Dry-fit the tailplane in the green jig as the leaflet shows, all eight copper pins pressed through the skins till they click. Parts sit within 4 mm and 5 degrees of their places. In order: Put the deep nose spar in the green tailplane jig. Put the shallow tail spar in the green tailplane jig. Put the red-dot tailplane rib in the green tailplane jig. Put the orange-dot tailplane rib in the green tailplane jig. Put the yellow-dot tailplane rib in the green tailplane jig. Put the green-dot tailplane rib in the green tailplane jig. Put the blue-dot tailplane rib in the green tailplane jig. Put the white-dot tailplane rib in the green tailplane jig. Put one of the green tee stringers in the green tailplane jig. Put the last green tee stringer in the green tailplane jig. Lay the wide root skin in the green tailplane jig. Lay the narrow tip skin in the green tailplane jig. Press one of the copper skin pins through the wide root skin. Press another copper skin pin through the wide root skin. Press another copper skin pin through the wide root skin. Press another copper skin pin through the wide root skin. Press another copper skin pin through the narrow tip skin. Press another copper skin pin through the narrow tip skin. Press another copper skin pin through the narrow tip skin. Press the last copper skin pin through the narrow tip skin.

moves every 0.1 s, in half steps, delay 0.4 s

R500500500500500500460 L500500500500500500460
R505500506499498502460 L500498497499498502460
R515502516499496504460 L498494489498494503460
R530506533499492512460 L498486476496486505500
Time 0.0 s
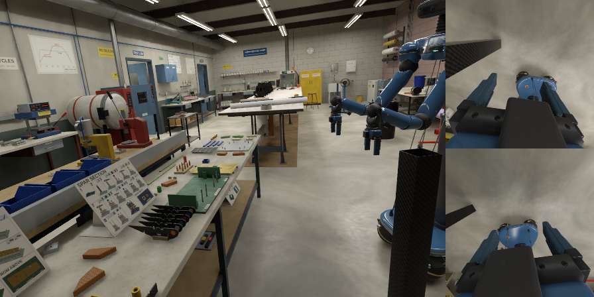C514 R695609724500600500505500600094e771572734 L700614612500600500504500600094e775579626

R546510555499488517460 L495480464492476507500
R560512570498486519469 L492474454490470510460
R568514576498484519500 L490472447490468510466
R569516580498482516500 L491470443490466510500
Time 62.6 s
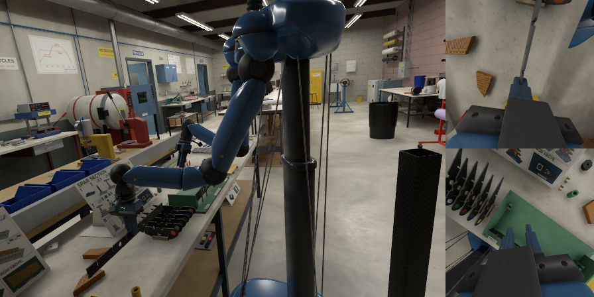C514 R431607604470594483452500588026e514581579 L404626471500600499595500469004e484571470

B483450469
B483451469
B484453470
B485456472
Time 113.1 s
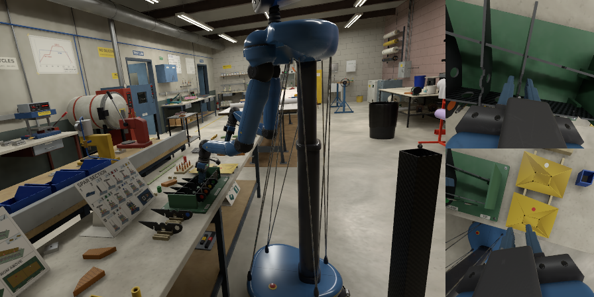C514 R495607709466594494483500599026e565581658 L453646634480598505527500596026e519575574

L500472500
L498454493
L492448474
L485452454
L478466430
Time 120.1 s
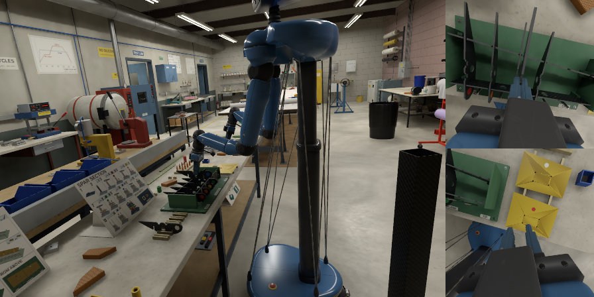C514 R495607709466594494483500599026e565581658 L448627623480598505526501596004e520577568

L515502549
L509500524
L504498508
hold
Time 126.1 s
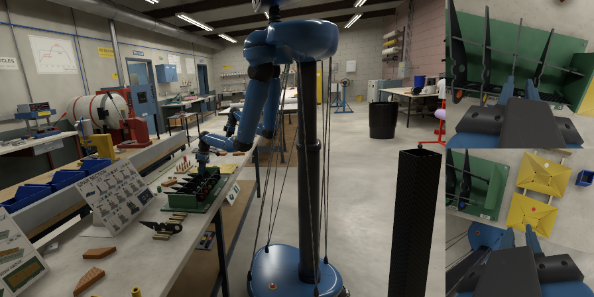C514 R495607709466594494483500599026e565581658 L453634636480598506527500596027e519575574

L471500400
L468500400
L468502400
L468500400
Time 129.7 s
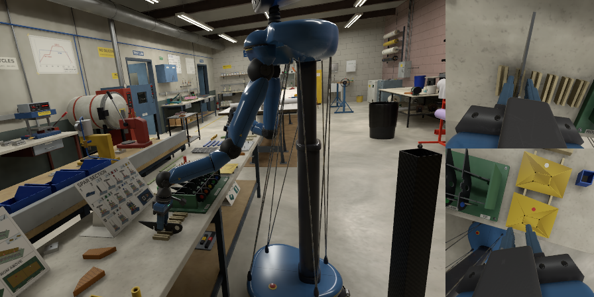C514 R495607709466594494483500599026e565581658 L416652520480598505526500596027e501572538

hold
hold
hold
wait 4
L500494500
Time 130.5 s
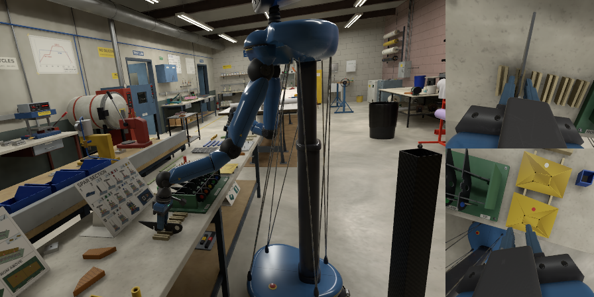C514 R495607709466594494483500599026e565581658 L416652520480598505526500596016e501572538

L500488500
L500470500
L503448500
L504432505
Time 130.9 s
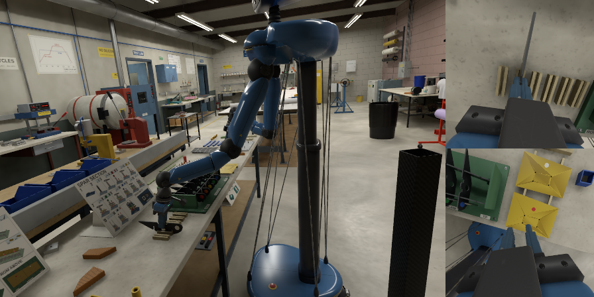C514 R495607709466594494483500599026e565581658 L416652520480598505526500596004e501572538

L506422512
L510428530
L518448556
L524470581
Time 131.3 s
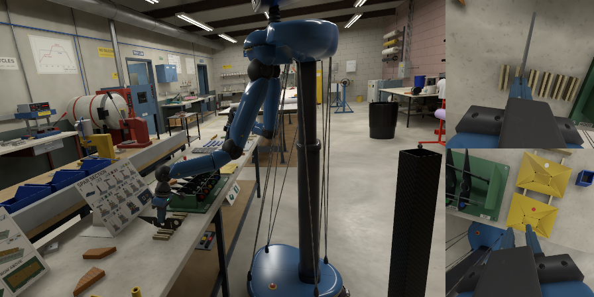C514 R495607709466594494483500599026e565581658 L416643520480598505526500596004e503573539

L529484597
L531492604
L531494604
L531494604
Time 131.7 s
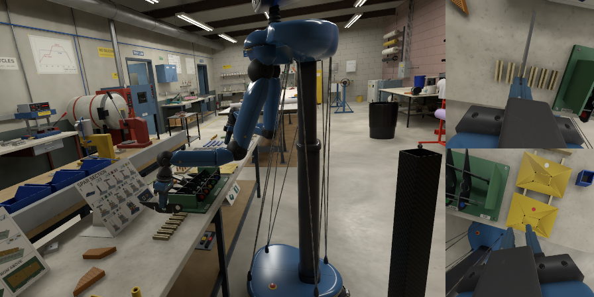C514 R495607709466594494483500599026e565581658 L419630529480598505526501596004e508575542

L533494605
L534496604
L533494605
L531494604
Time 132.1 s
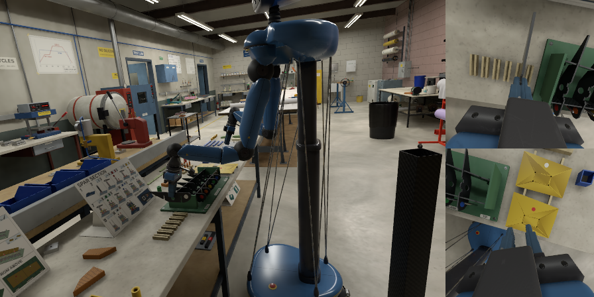C514 R495607709466594494483500599026e565581658 L426628552480598505526501596004e516578549

L531494604
L531494604
L533494603
L533492603
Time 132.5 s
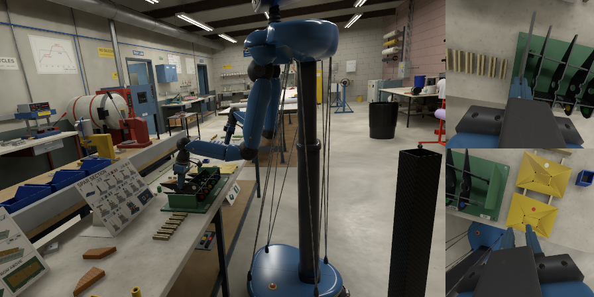C514 R495607709466594494483500599026e565581658 L433627575480598505526501596004e522579554

L531492604
L532492607
L533494605
L531494604
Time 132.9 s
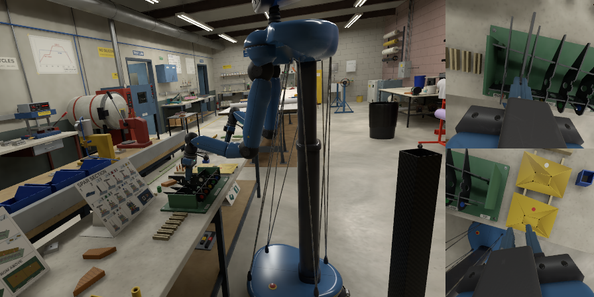C514 R495607709466594494483500599026e565581658 L440625597480598505526501596004e523579558

L531492604
L531492604
L533494603
L533498603
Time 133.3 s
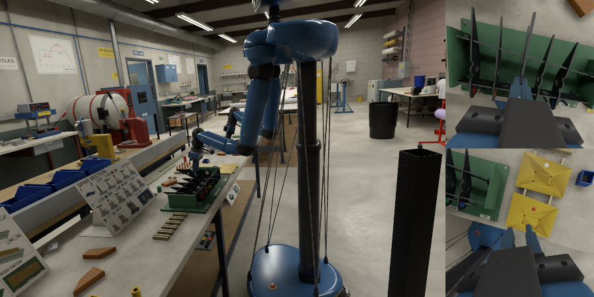C514 R495607709466594494483500599026e565581658 L447624621480598505526501596004e520578566

L533506603
L529516597
L527526586
L522526567
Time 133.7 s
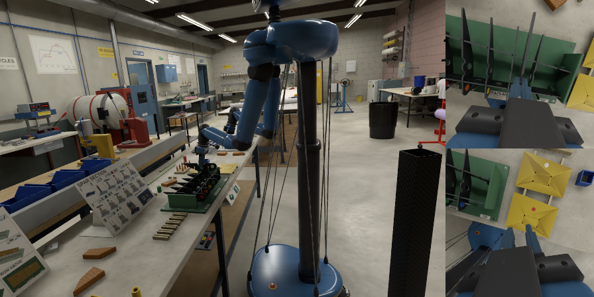C514 R495607709466594494483500599026e565581658 L454623644480598505526501596004e517574578

L515520544
L507512523
L502504507
hold
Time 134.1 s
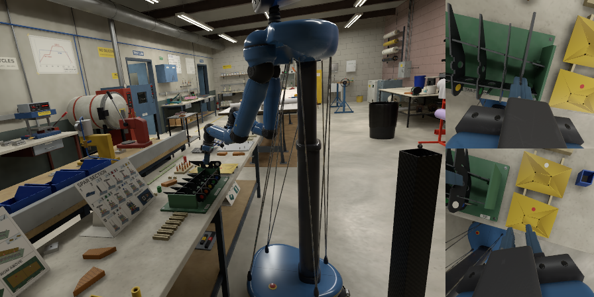C514 R495607709466594494483500599026e565581658 L461627664480598505526501596004e515567592

hold
hold
hold
hold
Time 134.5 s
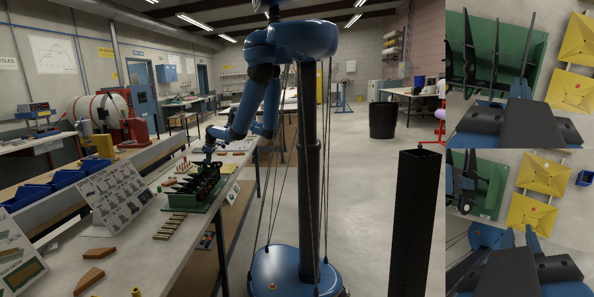C514 R495607709466594494483500599026e565581658 L462630669480598505526500596004e514564597

hold
L500504500
L500508500
L500516500
L501526498
L501532498
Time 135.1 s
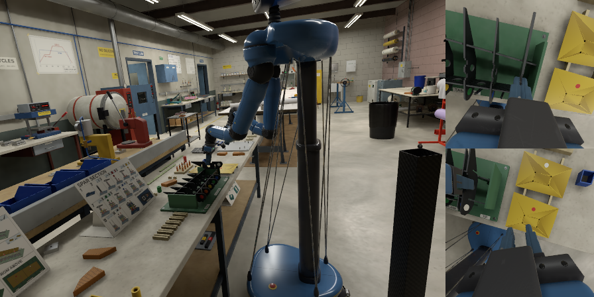C514 R495607709466594494483500599026e565581658 L462630668480598505526500596004e514564596

L500534500
L500530500
L500526500
L500522500
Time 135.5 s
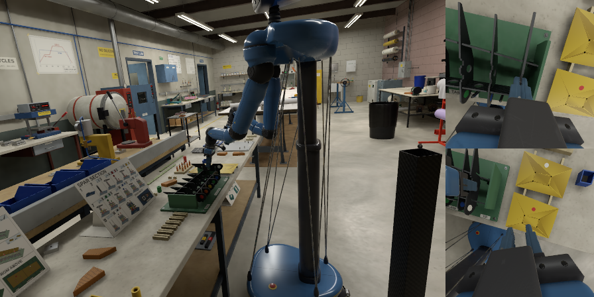C514 R495607709466594494483500599026e565581658 L462634668480598505526500596004e513564597

L500520500
L500518500
L500518500
L500514500
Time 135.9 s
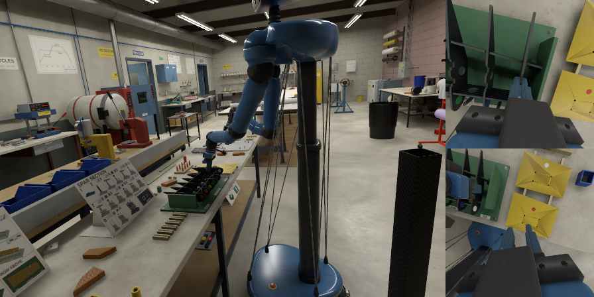C514 R495607709466594494483500599026e565581658 L462641668480598505526500596004e513562598

L500508500
hold
hold
hold
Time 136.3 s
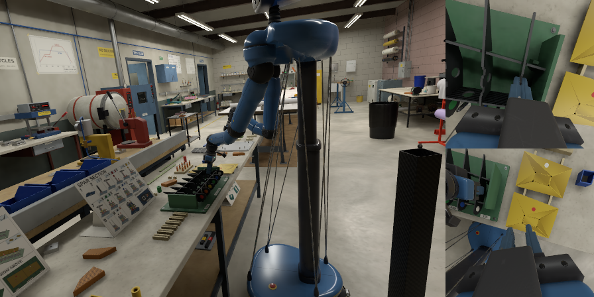C514 R495607709466594494483500599026e565581658 L462645668480598505526500596004e512561600

hold
hold
R500500500500500500510 L500502500500500500523
hold
hold
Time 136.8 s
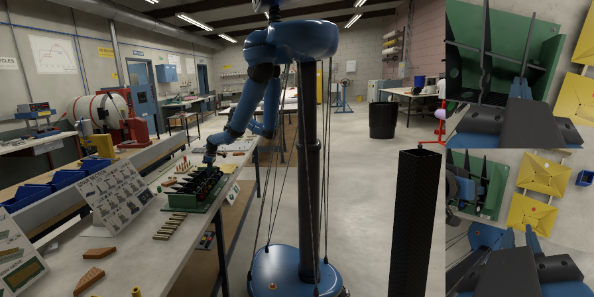C514 R495607709466594494483500599026e565581658 L462646668480598505526500596004e511561600

hold
hold
hold
R499494504 L500496500
R495488514 L500490500
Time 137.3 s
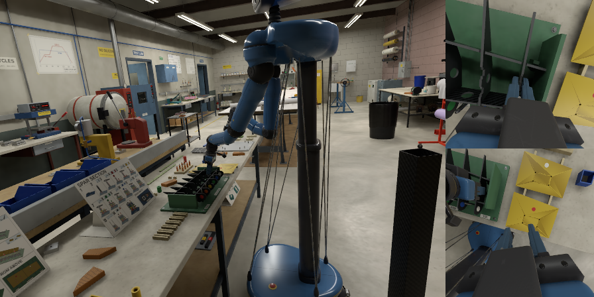C514 R495607709466594494483500599036e565581658 L462646668480598505526500596016e511560600

R487478533503500500500 L500476497
R477464553506500502500 L499456494
R471452568507500500500 L497446478502502501500
R466446577507500500500 L494446455502504501500
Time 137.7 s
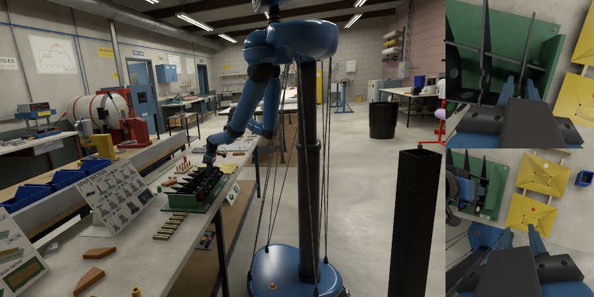C514 R495606710466594494483500599036e565581659 L462646668480598505526500596027e511560600

R465442582507500500500 L492456428500508503500
R467440580507500500500 L490466407500510503500
R465440579509500502500 L490476394500510503500
R467442580509500502500 L488478390500510503500
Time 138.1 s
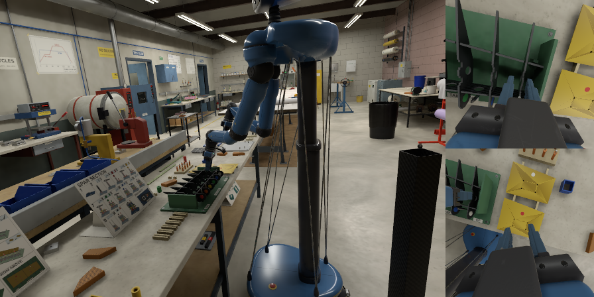C514 R489598722466594498483496598036e557580668 L462636665479598506528499596027e514565595

R467442580509500502500 L488480390500510503500
R465442582509500502500 L488480390500510503500
R465442582508500499500 L488480390500510503500
R467442580505500496500 L490480392500512503500
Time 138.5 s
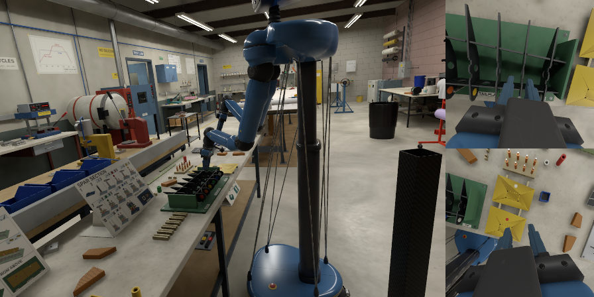C514 R482585740465594503482490598036e546573683 L459629645478597509535499594027e520574578

R468444579500498493500 L488478390500512503500
R471444578494496488500 L488478393500510503500
R473446572489494484500 L489480396499510504500
R476452565488494483500 L489480399499510504500
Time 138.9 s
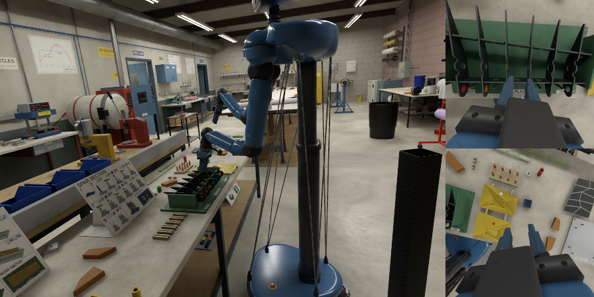C514 R474573758466594508482485597036e536563698 L457624621477597512542499591027e528580563

R480460553489496484500 L489480399500508503500
R486470535492498487500 L489480396500510503500
R493482520496498492500 L488478393500510503500
R497492508 L490478392500510503500
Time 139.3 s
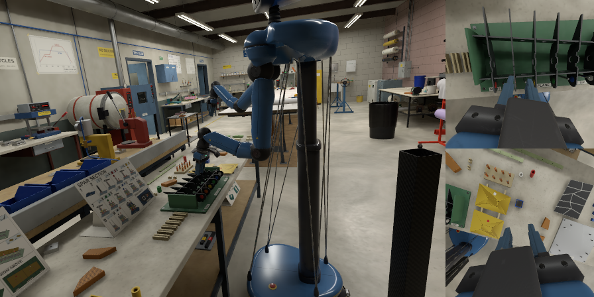C514 R468561775475597501477493597036e526543714 L454619598476596515550499587027e536581553

L487478392500510503500
L487478392500510503500
L487478395500510503500
L489480402500510503500
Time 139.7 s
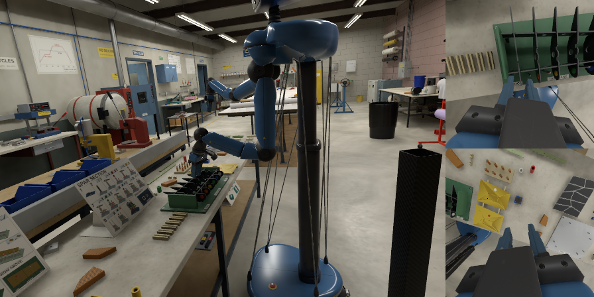C514 R465556782483598495475501597036e520523723 L452614575475595518556499583027e541581550

L490484417499508502500
L492488441499504502500
L495494466499502502500
L498498486
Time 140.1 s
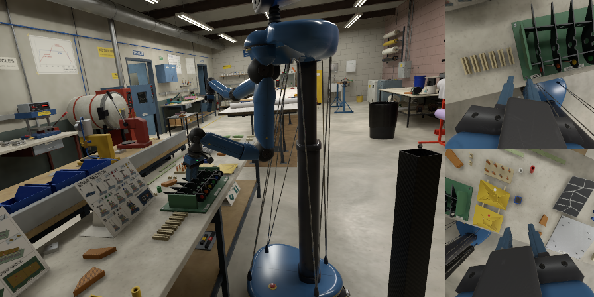C514 R465556782483598495475500597036e520523723 L450609552474594522563499578027e540581550

hold
hold
hold
hold
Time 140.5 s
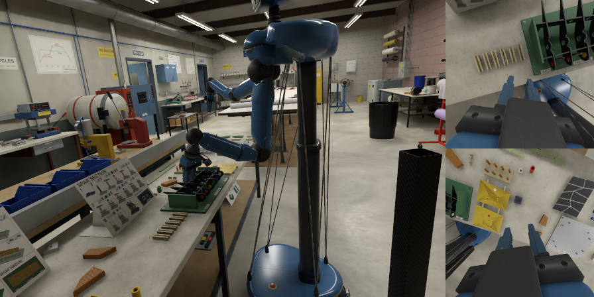C514 R465556782483598496475500597036e520523723 L448607541474594522565500576027e535581549

B499498502
B498495505
B497491510
B496487514
B494483519
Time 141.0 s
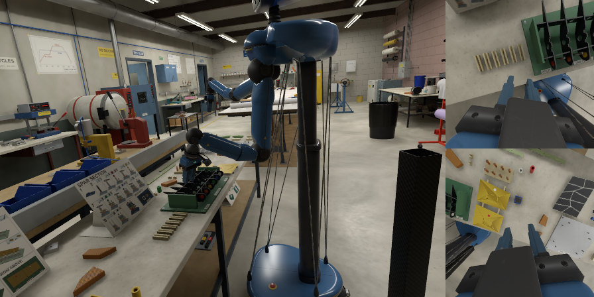C514 R465556782483598495475500597036e520523723 L448607541474594522565500576027e535581549

L502498501 B493480523
B492476527
B491472531
B490469534
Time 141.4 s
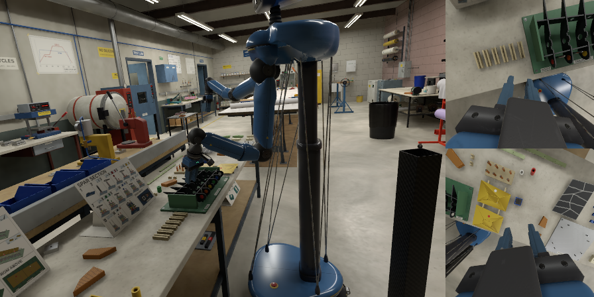C514 R462556781483598495473500596036e518523724 L452608541473594521563500578027e539581551

B489467538
B488464541
B487461544
B487458546
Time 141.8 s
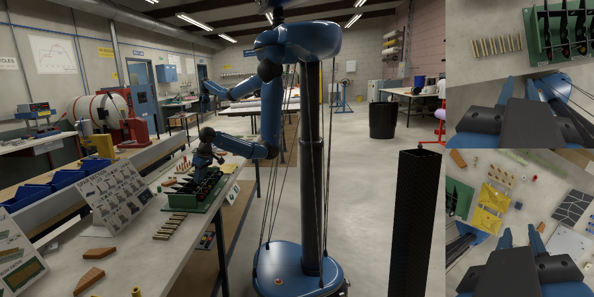C514 R453556781484598494465500594036e514523729 L463608540472594519557500582027e548581557

B486456549
B486454551
B486453553
B485452554
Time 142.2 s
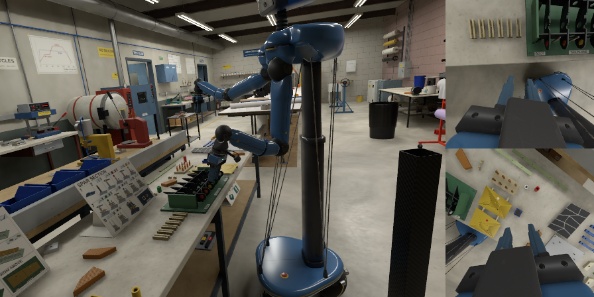C514 R440556779484598492454500589036e507523734 L479607541470594515546500589027e562581568

B485451555
B485450556
B485450556
B484451555
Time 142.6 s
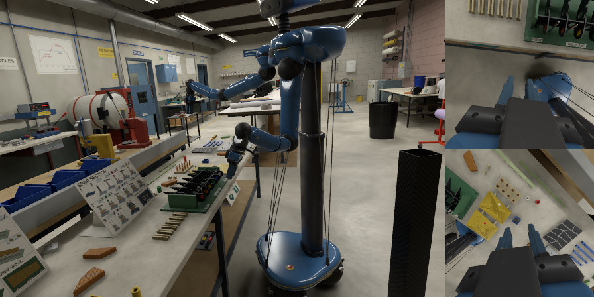C514 R425556774486598489440500580036e497523740 L500607545468594511532500595027e578581585

B485451554
B485452554
B485453553
B486455551
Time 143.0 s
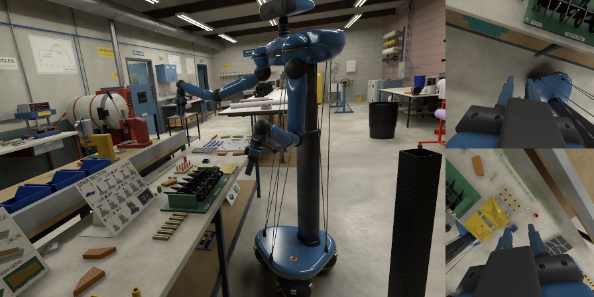C514 R408556765488598487428500569036e486523744 L522607552466594505515500599027e591581605

B487456549
B487458547
B487461544
B488463541
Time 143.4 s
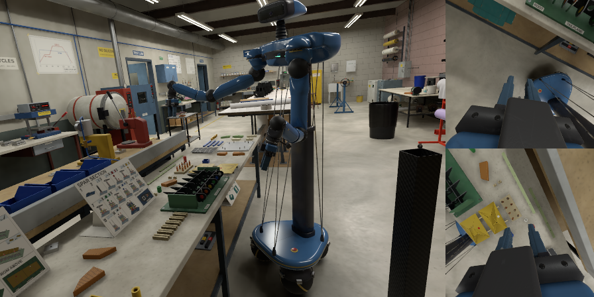C514 R394556755490598485417500556036e474523747 L541607564466594499498500600027e601581627

B489466538
B490469535
B491473531
B492476527
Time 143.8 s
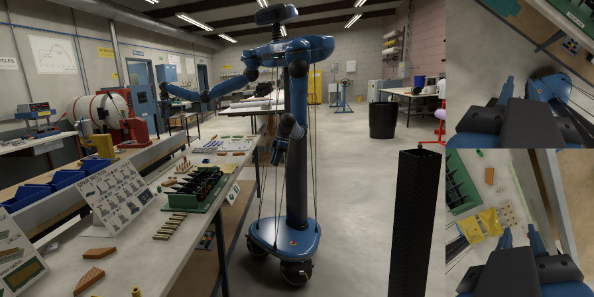C514 R383556744492598484410500543036e463523747 L556607576466594494484500599027e607581647

B493480523
B494483519
B495487515
B496491511
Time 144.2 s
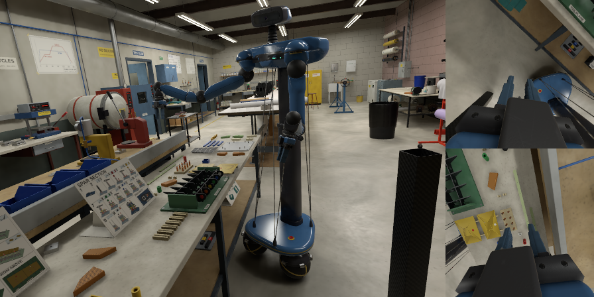C514 R376556735494598483406500533036e455523747 L567607586467594491473500596027e609581663

B498495506
hold
hold
hold
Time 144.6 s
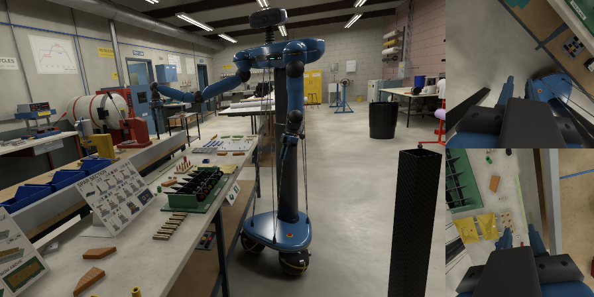C514 R373556729495598483404500528036e451523746 L572607593468594489468500595027e609581671

R500502500 L500502500
R502508501e500510500 L502508501e500510500
R500516503e500518500 L500516503e500518500
R500524500e500526500 L499524502e500526500
